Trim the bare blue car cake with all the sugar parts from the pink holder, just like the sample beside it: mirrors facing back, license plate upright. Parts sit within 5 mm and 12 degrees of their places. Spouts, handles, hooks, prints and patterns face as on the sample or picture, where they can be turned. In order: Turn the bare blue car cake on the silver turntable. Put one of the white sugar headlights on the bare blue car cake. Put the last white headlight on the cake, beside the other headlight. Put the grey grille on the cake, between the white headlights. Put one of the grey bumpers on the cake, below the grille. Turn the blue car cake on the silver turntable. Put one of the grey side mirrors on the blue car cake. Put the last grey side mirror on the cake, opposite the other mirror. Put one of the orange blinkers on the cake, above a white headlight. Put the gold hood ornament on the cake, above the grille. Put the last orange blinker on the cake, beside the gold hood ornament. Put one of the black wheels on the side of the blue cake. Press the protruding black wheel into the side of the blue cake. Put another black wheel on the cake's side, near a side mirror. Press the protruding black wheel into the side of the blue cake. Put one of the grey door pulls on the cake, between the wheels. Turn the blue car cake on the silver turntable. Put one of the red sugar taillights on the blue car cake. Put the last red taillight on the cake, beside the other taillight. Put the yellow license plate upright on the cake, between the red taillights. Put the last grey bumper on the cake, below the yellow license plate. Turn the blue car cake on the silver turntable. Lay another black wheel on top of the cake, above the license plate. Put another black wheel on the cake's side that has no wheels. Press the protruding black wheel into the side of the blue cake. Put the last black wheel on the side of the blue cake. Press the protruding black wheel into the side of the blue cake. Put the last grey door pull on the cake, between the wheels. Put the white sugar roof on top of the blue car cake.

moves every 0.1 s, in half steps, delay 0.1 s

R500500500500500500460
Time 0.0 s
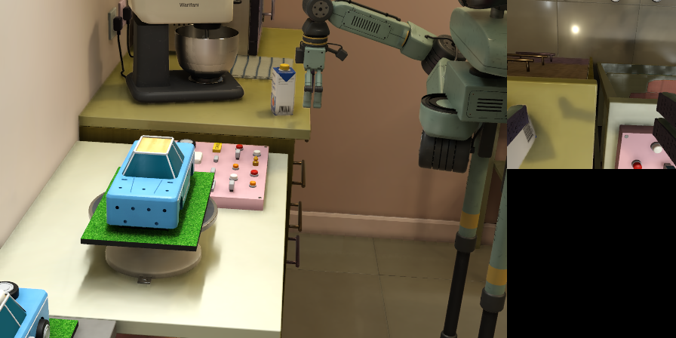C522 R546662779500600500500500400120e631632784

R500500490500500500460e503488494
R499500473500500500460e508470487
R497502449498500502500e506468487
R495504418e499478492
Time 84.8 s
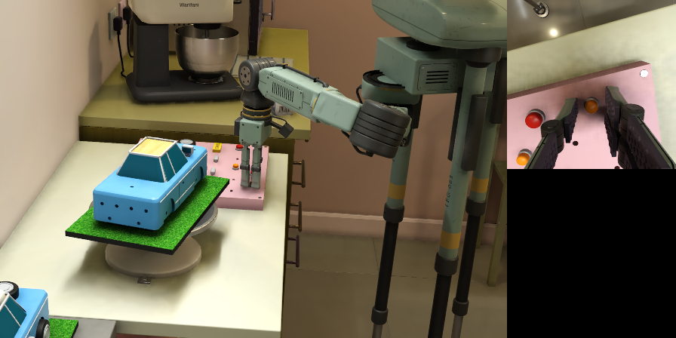C522 R511685697500600500470500405029e568627628

R500500500500500500472
hold
hold
hold
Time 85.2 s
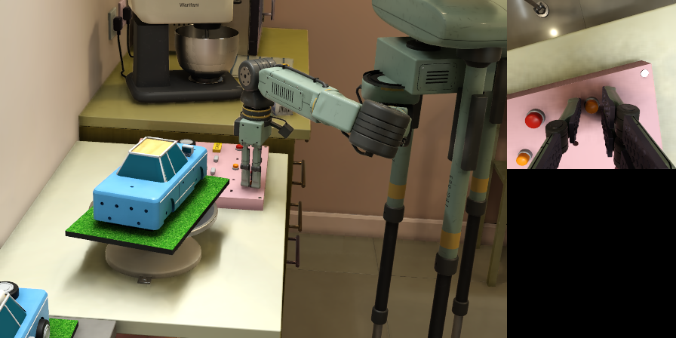C522 R511685697500600500470500405015e568627628

hold
hold
hold
hold
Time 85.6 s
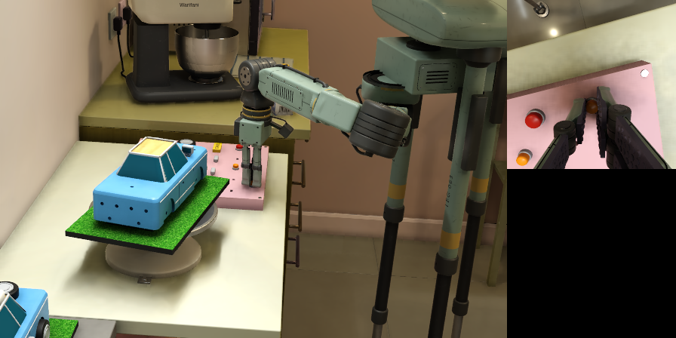C522 R511685697500600500470500405011e568627628

R500498500
R500486500
R498472500
R495456495e505476507
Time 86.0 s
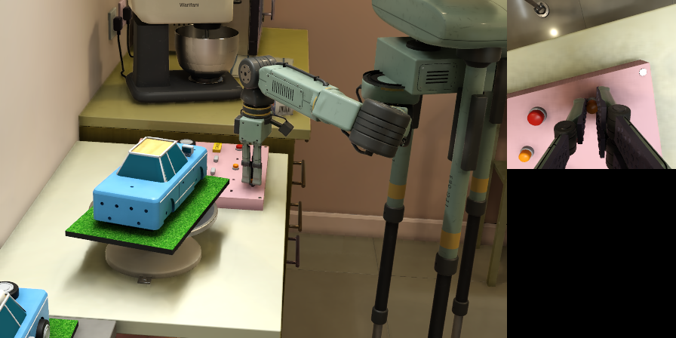C522 R510680697500600500470500405010e569626628

R488442490
R470434474
R455432459498498500500
R444434451
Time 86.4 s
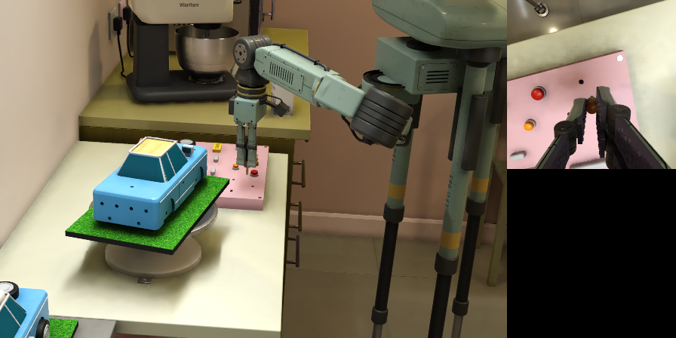C522 R503666691500600500471500404010e568621630

R438434448e484478511
R439436446e481476515
R437438446500498502500e477478516
R437440446e472480517
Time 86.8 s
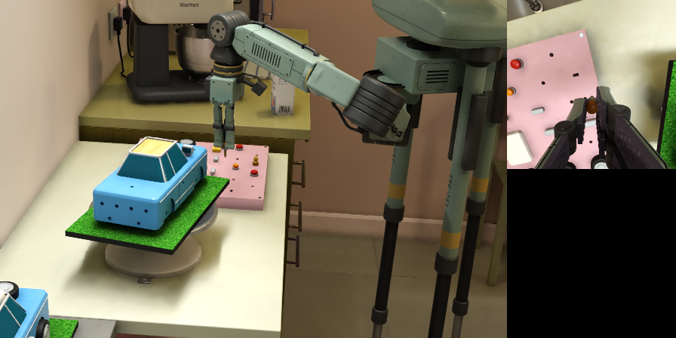C522 R491653680500600501472501404010e564617633

R435440443e468478520
R435444445498498500500
R433444443
R432450441498498502500
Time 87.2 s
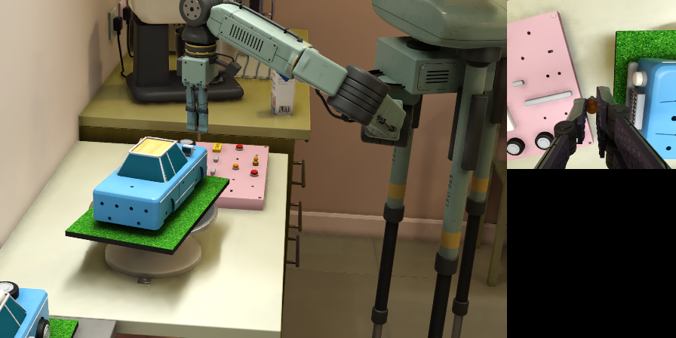C522 R475639666501600501473501404010e555613638

R430456440e451482534
R430470440e449486535
R433486443e449494533
R454508461498498502500
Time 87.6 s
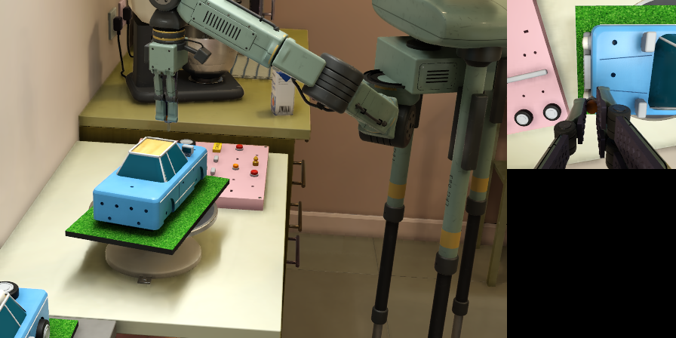C522 R461633654501600501473501404010e543610645

R477520480
R491518492
hold
hold
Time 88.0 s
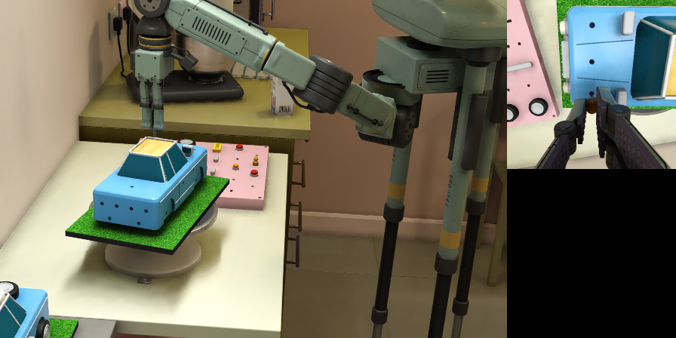C522 R459636652500600500474500403010e541612645

hold
R500508500
R502514500
R502516500
R500514500
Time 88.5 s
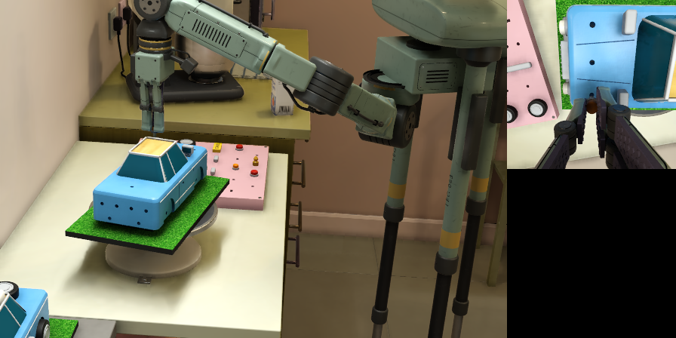C522 R460638652500600500474500403010e542613644

R498516500
R500518500
R500520500
R500520500
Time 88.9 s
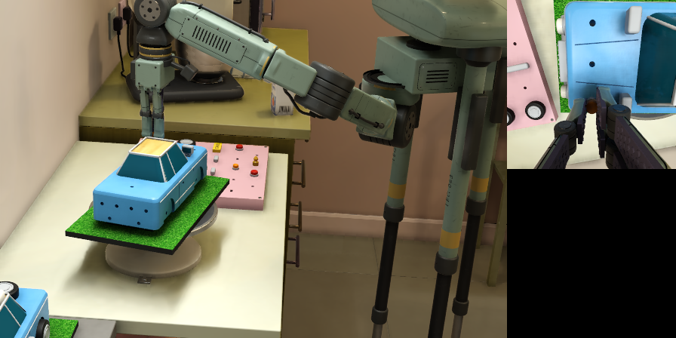C522 R459642652500600500474500403010e543615643

R500518500
R500516500
hold
hold
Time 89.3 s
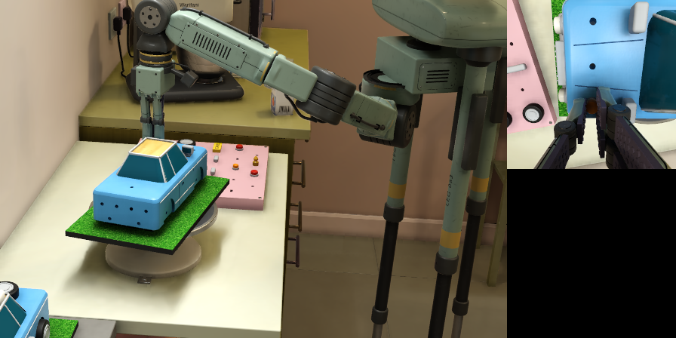C522 R460644652499600500474500403010e543617642

hold
hold
R498504500
R498502500500500500510
R498502498500500500508
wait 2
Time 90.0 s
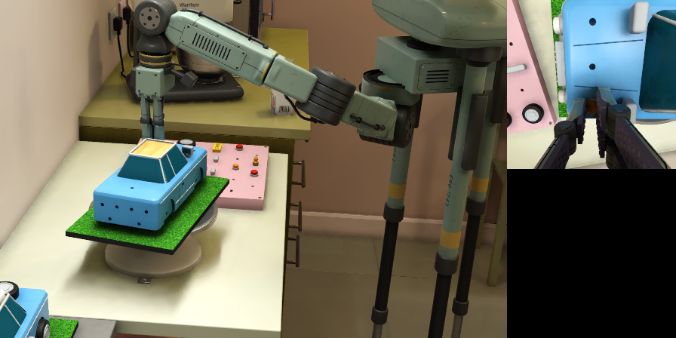C522 R459644652500600500474500403010e543617642

R500502500
hold
hold
hold
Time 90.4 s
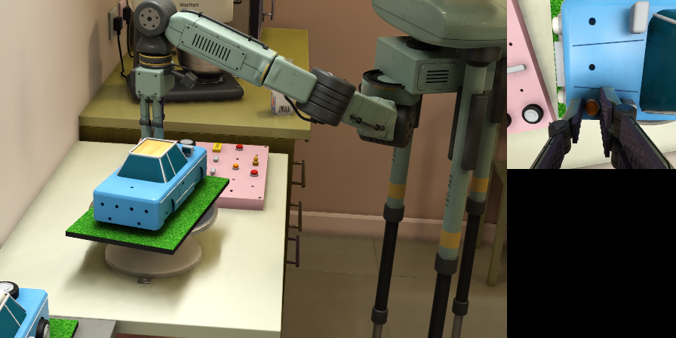C522 R459645652500600500474500403018e543617642

R500496500
R500486500e501486508
R503474507500500500513
R520476532
R540490558500502500500
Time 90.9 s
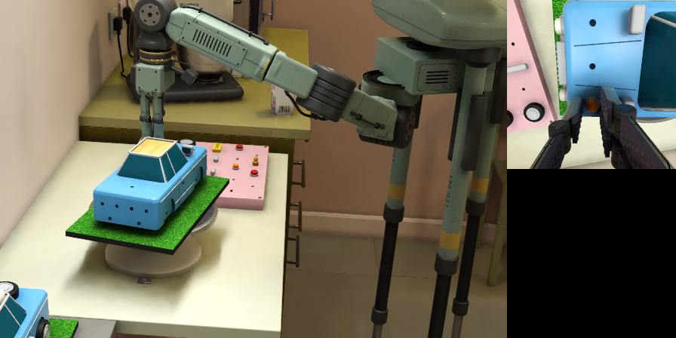C522 R461641655500600500474500403024e544614643

R552510573e536496480
R555526577e534500480
R556534582e530506481
R555538579502502498500e523506486
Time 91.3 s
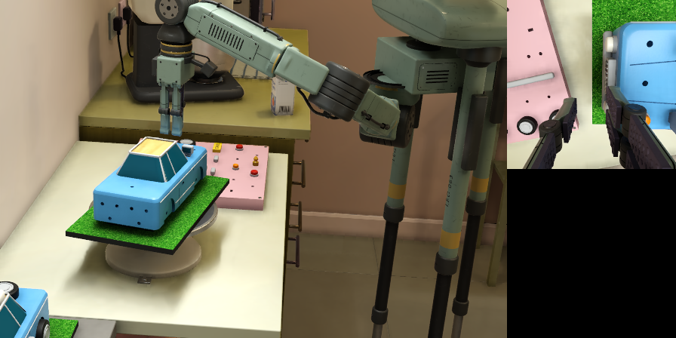C522 R471644669499600499473499404031e551614639

R557542580
R557542580
R554540581
R554542581500502498500e502502498
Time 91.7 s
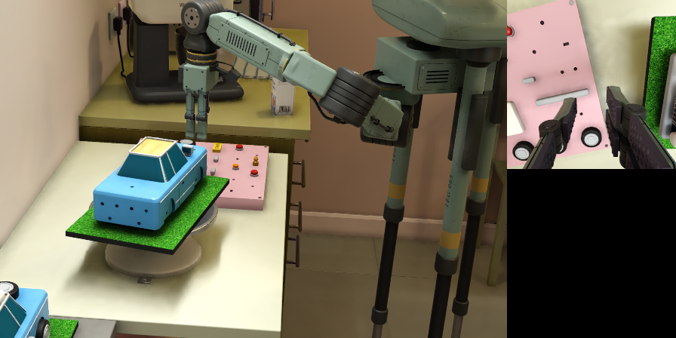C522 R484654689499600500473499404031e554616637

R555542579e500498500
R555542579e493498503
R555540579502502500500e485502505
R555540579e465526504
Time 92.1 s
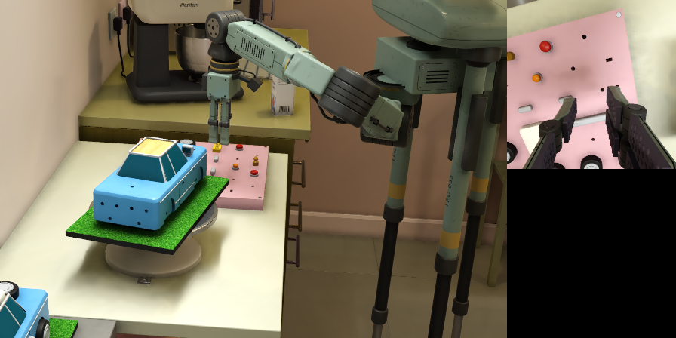C522 R496663707499600499471499404031e553615638

R555540579e455526510
R553540579e460506519
R551544575e451516523
R547550568502502498500e443532522
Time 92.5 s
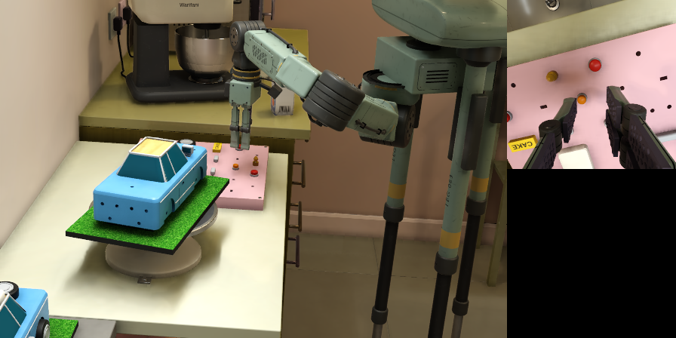C522 R507671722499600499471499404031e543619641

R529554544e459530515
R514554521e477526506
R505544505e490522498
R500530500e496514497
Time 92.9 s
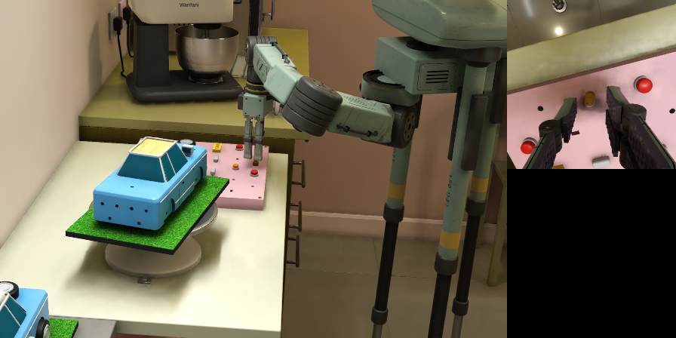C522 R512683730500600500470500405031e536624643

R500516500
hold
hold
hold
R500500500500500500469
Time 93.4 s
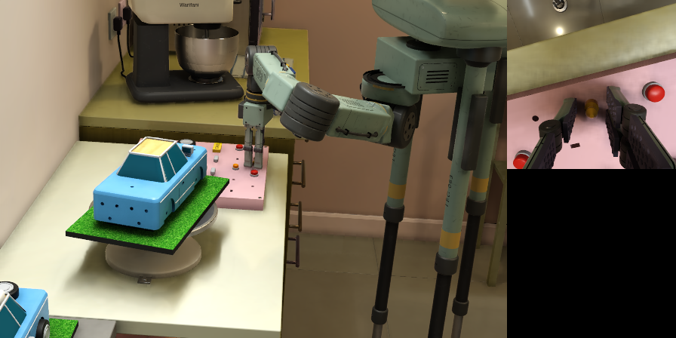C522 R512685730500600500470500405031e536625643

hold
hold
hold
hold
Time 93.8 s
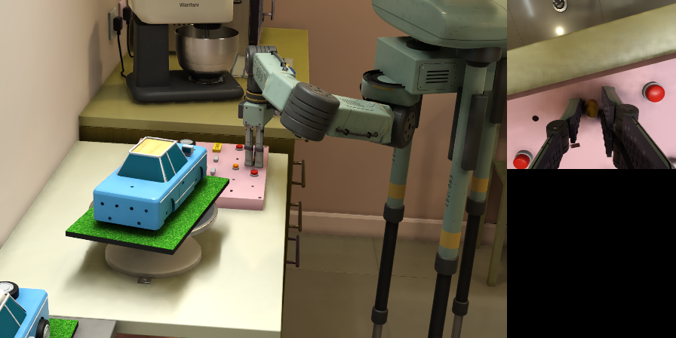C522 R512685730500600500470500405014e536625643

hold
hold
hold
R500490500
